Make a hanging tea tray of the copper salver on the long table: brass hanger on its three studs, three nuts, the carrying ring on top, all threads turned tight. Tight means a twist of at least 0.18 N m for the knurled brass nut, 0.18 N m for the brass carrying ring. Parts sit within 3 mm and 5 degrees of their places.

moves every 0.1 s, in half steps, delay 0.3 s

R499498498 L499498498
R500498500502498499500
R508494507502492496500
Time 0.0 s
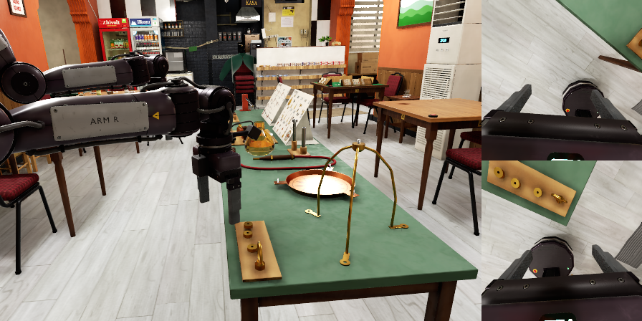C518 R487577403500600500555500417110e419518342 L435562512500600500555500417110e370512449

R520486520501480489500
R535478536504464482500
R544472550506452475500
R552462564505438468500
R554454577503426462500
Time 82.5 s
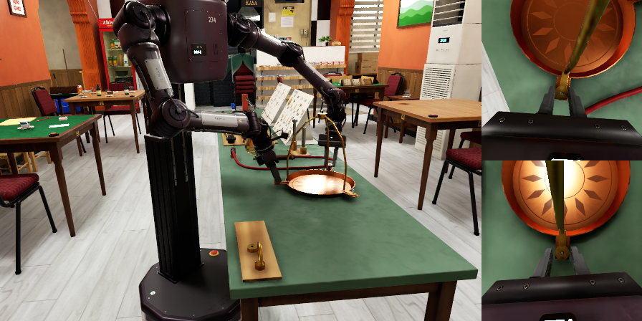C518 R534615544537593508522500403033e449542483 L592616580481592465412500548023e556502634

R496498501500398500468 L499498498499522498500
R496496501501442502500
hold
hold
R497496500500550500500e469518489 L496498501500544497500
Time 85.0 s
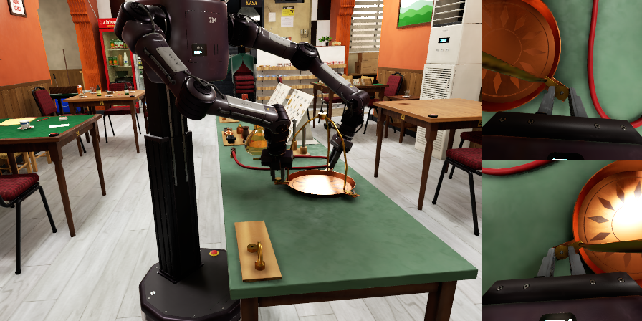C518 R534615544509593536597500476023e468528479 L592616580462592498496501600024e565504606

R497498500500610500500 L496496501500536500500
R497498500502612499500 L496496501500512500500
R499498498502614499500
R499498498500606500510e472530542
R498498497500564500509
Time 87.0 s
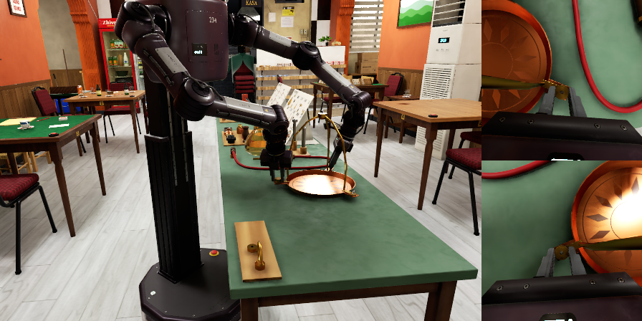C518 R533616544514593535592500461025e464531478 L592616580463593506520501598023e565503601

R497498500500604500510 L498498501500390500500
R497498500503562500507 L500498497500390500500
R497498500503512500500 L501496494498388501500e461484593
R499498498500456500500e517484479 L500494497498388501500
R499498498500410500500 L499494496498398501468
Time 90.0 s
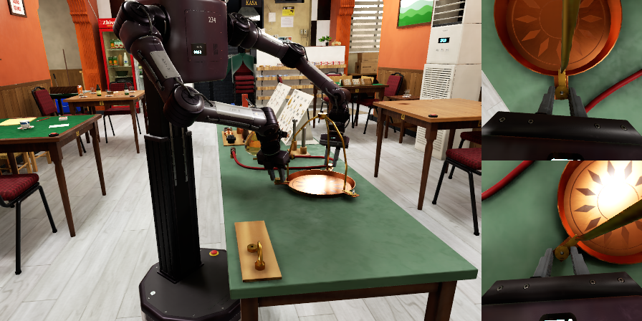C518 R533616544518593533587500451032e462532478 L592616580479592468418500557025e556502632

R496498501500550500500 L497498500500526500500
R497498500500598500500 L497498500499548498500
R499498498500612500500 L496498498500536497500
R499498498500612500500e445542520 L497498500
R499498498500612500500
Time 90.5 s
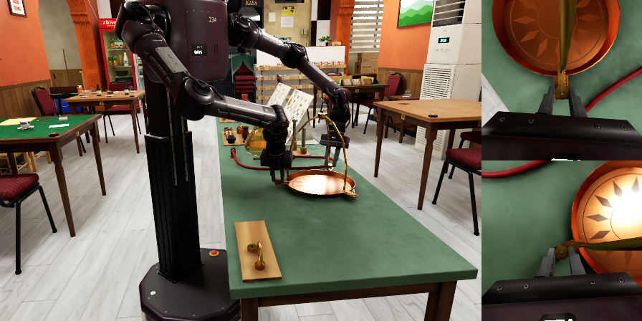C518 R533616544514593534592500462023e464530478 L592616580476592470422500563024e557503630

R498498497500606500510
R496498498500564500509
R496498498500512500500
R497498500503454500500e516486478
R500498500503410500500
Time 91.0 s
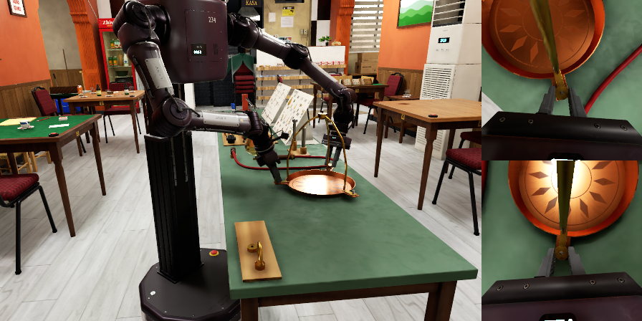C518 R534616544537593505514500401023e449542484 L592616580472592474433501574023e559503625

R499498498500394500500
R496498501500390500500
R494498502500388500500
R494498499501398502468
R497496500501440502500
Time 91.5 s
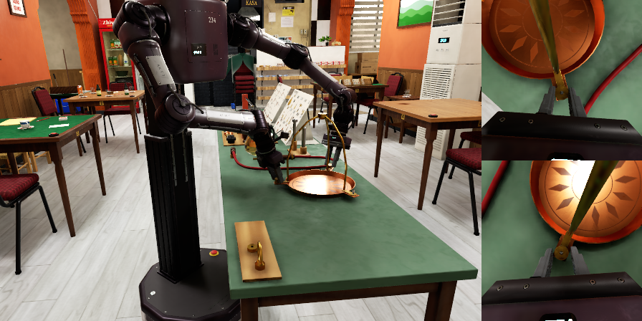C518 R534616544530593522559500419032e454537479 L592616580472592474433501574023e559504626

R496496501500484500500
L497498500500500500500
hold
hold
R497498500500548500500e470518491 L496500501500544500500
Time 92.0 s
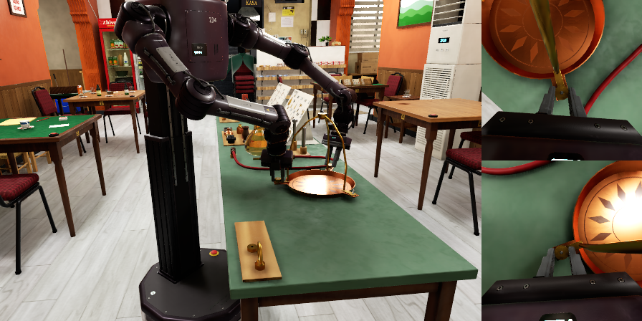C518 R533616544509593536597500476025e467529479 L592616580472592474433501574023e559504626

R497498500500596500500 L496498501500578500500
R499498498500612500500 L496498501500558497500
R500498497500612500500 L496498501500522497500
R500498497500612500500
R499498498500606500510e472532542 L497498502
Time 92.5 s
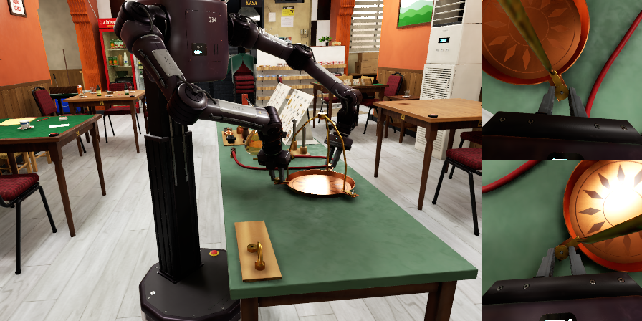C518 R533616544524593528576500435025e456536478 L592616580464592485462501592025e563504615

R499498498501564502507
R499498498503510500500
R499498498502454499500
R497498500500410500500e531468461
R497498500500392500500
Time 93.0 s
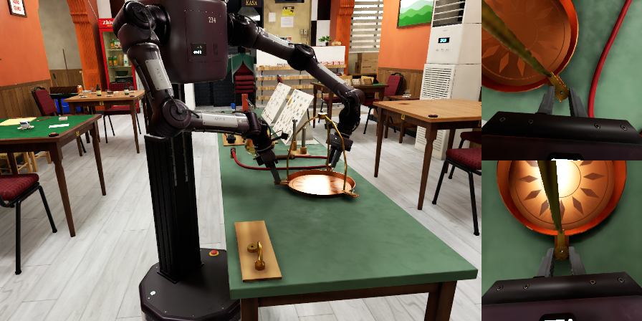C518 R533616544537593502507500400025e449543485 L592616580465593486466501594025e563504614

R497498500500390500500
R496498501500390500500
R496498501501398502468
R497498500501440502500
hold
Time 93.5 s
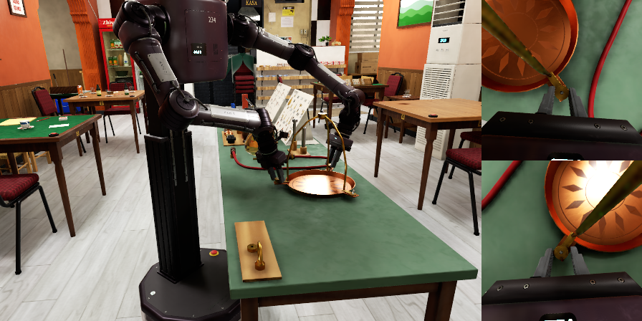C518 R533616544522593530582500442032e462532478 L592616580465592486466501594025e563504614

hold
R497498500500550500500 L496498501502500499510
R497498500500596500500e433542486 L496498501500500500509
R499498498499610498500
R499498498500612500500
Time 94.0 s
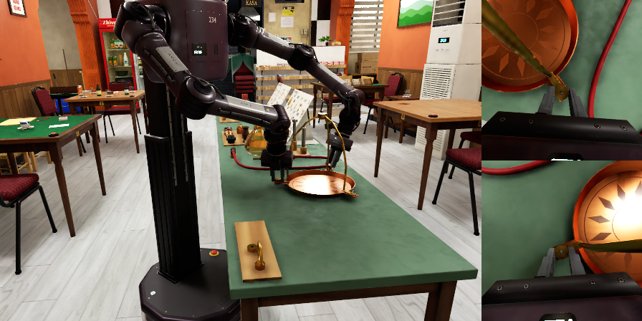C518 R533616544508593536597501476023e468528479 L592616580464592486466501594025e563504614

R499498498500612500500
R499498498500604500510 L500494500
R499498498500562500509 L506476501
R498498501500510500500 L514454499500500497508
R500498500502454499500e518484478 L528432481502496499500
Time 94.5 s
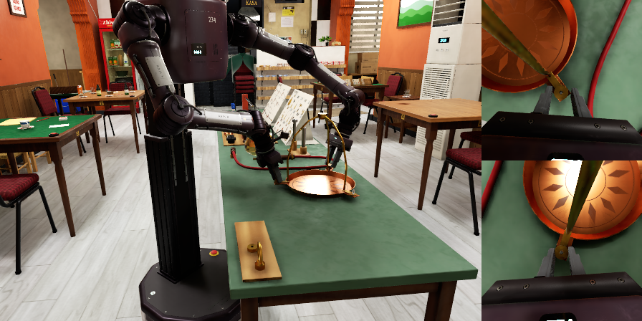C518 R533616543535593512532500405023e450541482 L592616580464592486466501594034e563504614

R498498501502410499500 L539418459500492500500
R497500500500392500500 L547412443500486500500e521460458
R497500500501388502500 L545412434500480500500e525452450
R496498501501388502500 L546412432500478500500e520446444
R494496499500398500468 L537414431500480500500e519448442
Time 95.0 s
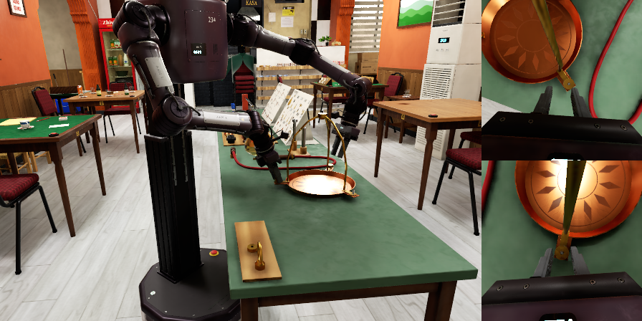C518 R534616544534593515541500409032e451539480 L599602576466593485463501593039e565498614

R494496499500440500500 L525414425500480500500e510450451
R494496499500492500500 L507416418500480500500e506458462
R497496500500548500500 L485420413500480500500e506462478
R497496500500592500500 L466428410500480500500e500468490
R497496500500610500500 L450438412502482499500e499478496
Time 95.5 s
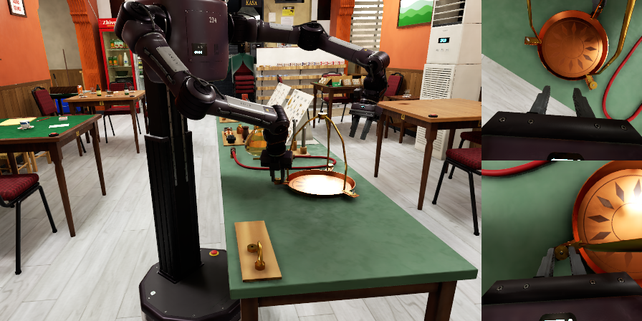C518 R533616544509593537597501476025e468528479 L611578556469593479445501584042e569483602

R497496500500612500500 L438446414500482500500
R500498500500612500500 L429454418500482500500
R499498498500606500500 L420460426500480500500
R498498497500568500500 L408470440500480500500
L398478457498482501500
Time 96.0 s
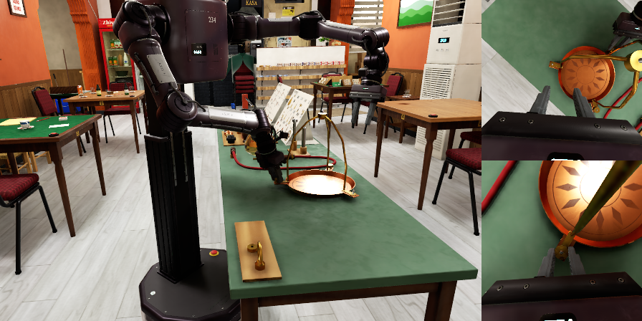C518 R533616544532593519552500415023e453538479 L602560531474593474431501572042e570475603

L394494484498484501500
L395508508501486502500e495510539
Re506498498 L414512516501488502500e493506533
L440508514498492501500
R499498496500504500500 L468504507
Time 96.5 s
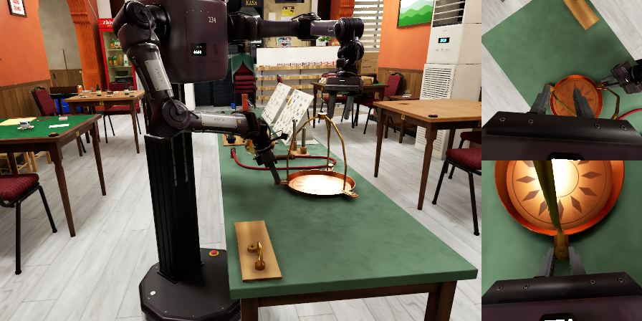C518 R533616544537593502506500400024e448543486 L576553518479593470419501559042e569477609

hold
L496500498
hold
L497498500
hold
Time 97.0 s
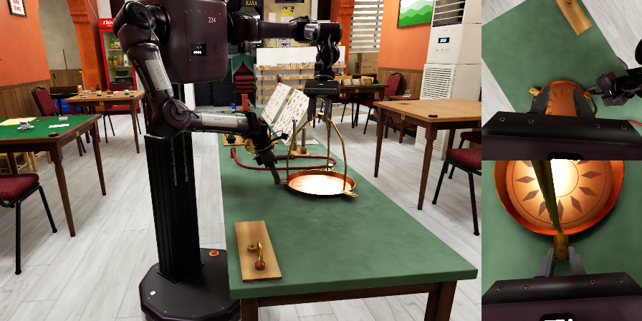C518 R533616544537593502505500400024e449543485 L563555521480593468415501553042e568478615

R497498500500500500500
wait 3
R499498498500500500510
R500498497502490499508
R500498497500452497500
R500498497499412498500
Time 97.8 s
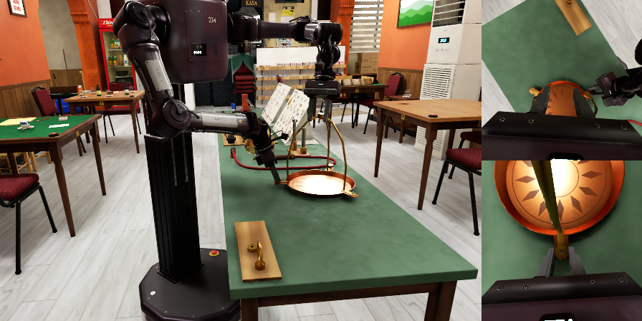C518 R533616544536593502506500400024e449543485 L563555521480593468416500554042e568478615

R497498500500392500500e550458464
R496498501501388502500
R496498501500388500500
R494498502500396500468
R496496501501440502500
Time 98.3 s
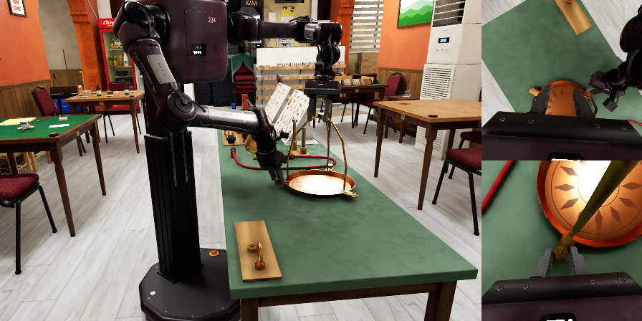C518 R534616543528593525567500426032e454537479 L563555520480593468416500554042e568478615

R497496500501490502500
R497496500502536499500
R497496500499566498500
R496496498500548500500
R497498500500516500500
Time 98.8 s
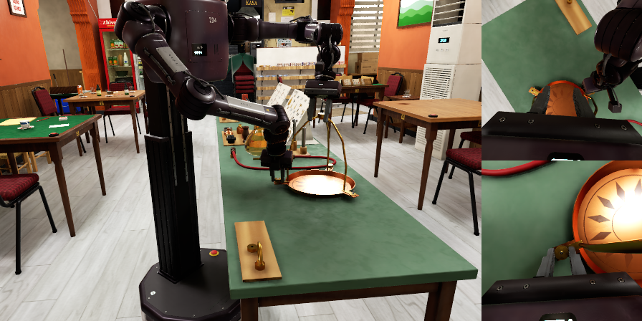C518 R533616544513593535593501464025e465530478 L563555521480593468416500554042e568478615

hold
R497498500500502500500
hold
R498498501500508500500
R500498500500538500500
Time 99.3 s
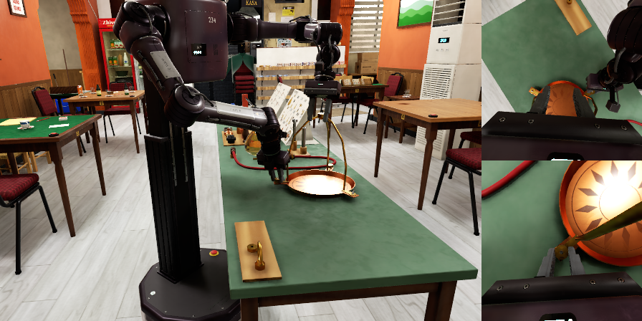C518 R533616544520593531584500445023e460533477 L563555521480593468416500554042e568478615

R500498500500570500500e465526507
R499498498500586500500
R498498497500582500500
R498498497501550502500
hold
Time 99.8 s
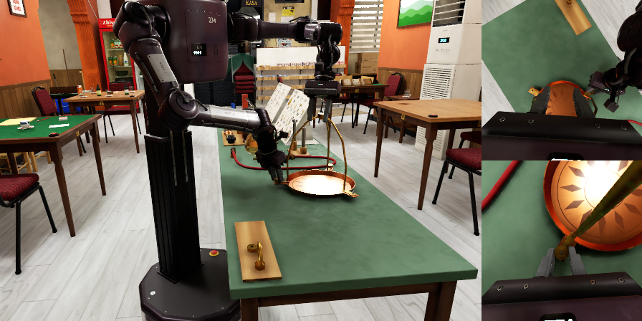C518 R533616544530593522559500419026e456536478 L563555521480593468416500554042e568478615

R499500498500502500500
hold
hold
R499500498499498498510
hold
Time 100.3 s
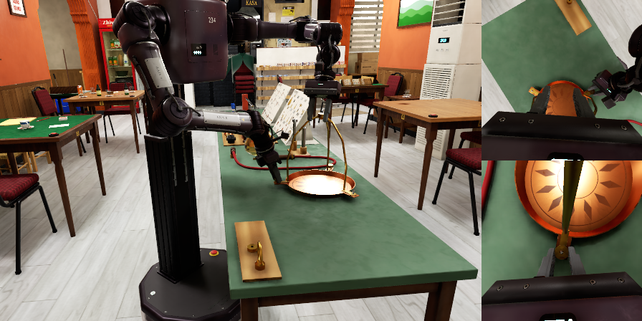C518 R533616544535593512531501405024e450541482 L563555521480593468416500554042e568478615

hold
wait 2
R497498502500500500500
hold
hold
R497498500
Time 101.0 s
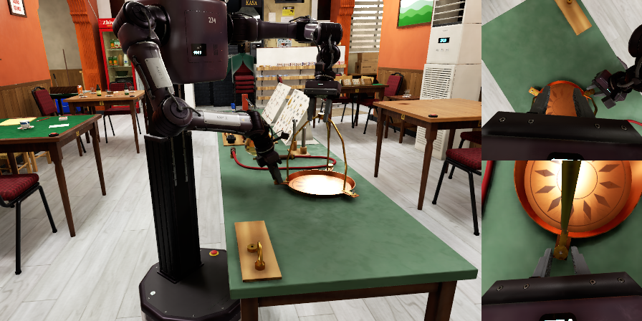C518 R534616543535593512531500405034e450541482 L563555521480593468416500554042e568478615

hold
R496496498
R488478497
R472462494500498500503
R437470488500496500500
R403484486498492501500e442494454
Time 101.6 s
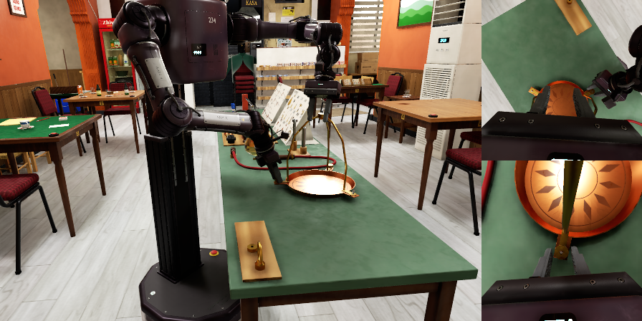C518 R533615543535593512531500405034e450541482 L563555521480593468416500554042e568478615

R385496486498486504500e437488448
R382502485498480504503e435482449
R381508486498478504500e436476451
R381510486498480504500e439470451
R381510481496480505500e439464451
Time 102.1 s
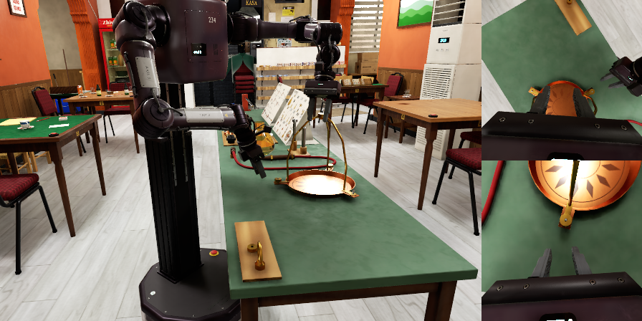C518 R514609540533593513538500407037e437540472 L563555521480593468416500554042e568478615

R384506474496478505500e440456453
R397498456496474505500e441444450
R417490435495470506500e448438452
R473476420495468506500e481446459
R531462415496472505500e520458467 L496502501
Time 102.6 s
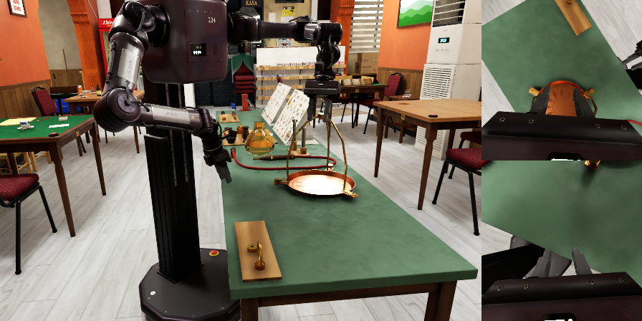C518 R478611534525595517558500419037e416527455 L563555521480593468416500554042e568478615

R561450422495476506500 L481508508
R571442432494478505500 L461516515
R575432444492472503500 L437530523
R574424452491462505500e592462484 L421542529
R572418459488454504500e609432481 L416554529
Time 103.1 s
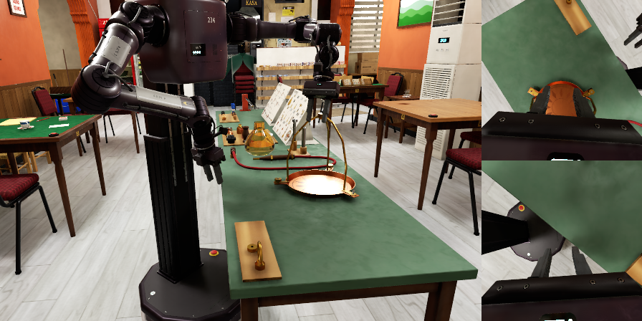C518 R478603514516597519576500435037e417517447 L561556521480593468416500554042e567479616

R573416464487452503500e615400482 L417564524
R574414468487454503500e608382492 L418570515
R572410472487456503500e596366506 L422570500500500500500
R569408474488456501500e580360519 L428568472
R568410473488458501500e567366534 L439562444
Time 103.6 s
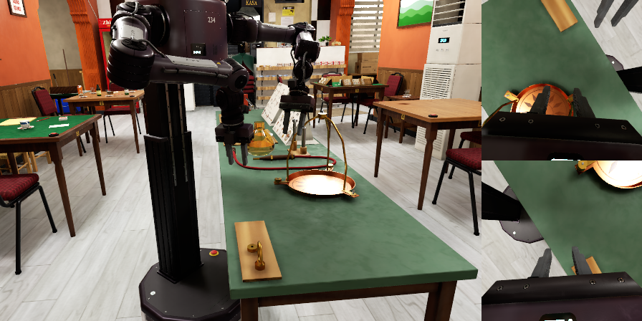C518 R499582501507599514595497468037e441500442 L541569528480593468416500554042e566485620

R565412473488458501500e554370547 L452550426
R562418475490460500500e542396551 L466540420
R551432481493470501500e529436541 L474528431500498500500
R536450487496478501500e519464528 L480518452
R516474495497488500500 L489508476
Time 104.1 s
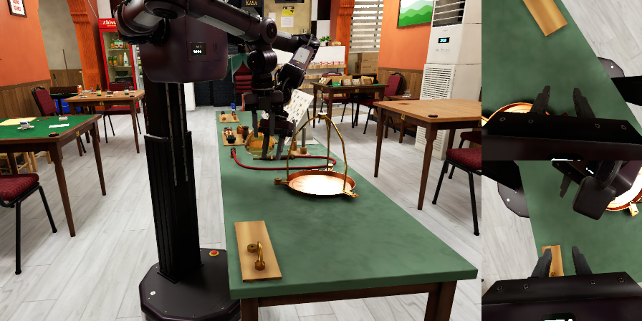C518 R518558494501600504599498510037e462463449 L523588517480593469416500554042e567497602

hold
L498500501
hold
hold
R497498500
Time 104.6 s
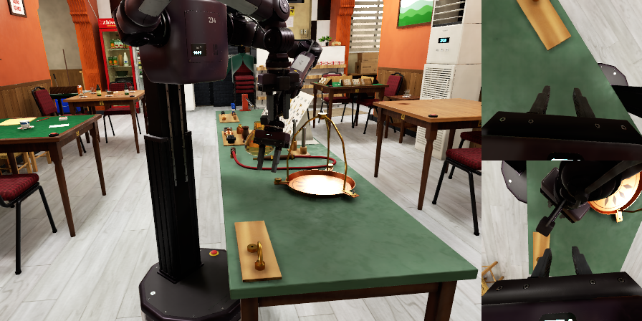C518 R527547490500600500596500528037e466453455 L519592506480593469415500553042e566501590

hold
L500498503
hold
hold
hold
B502498498
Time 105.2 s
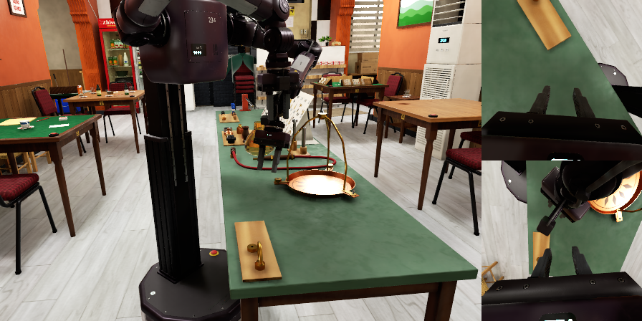C518 R527547490501600500596499528037e466453455 L519593506480593469415500553042e566501590

B509491493
B518481487
B526472480
B532465474
L497500492 B538459470
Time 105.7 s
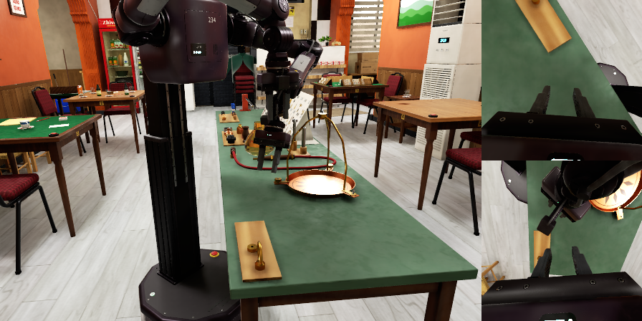C518 R526546485501600499597500526037e464453449 L519592501480593468416500555042e566501582

B541456469
B540456468
B538458469
B535462472
B530468476
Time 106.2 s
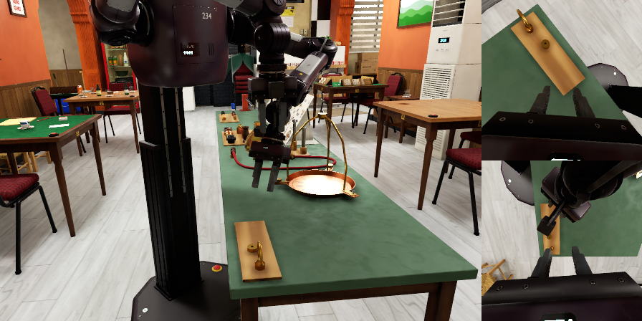C518 R518547447501600500599499516037e454453423 L512593464476593471422500563042e568501547

B523475482
B514485489
B506494495
hold
hold
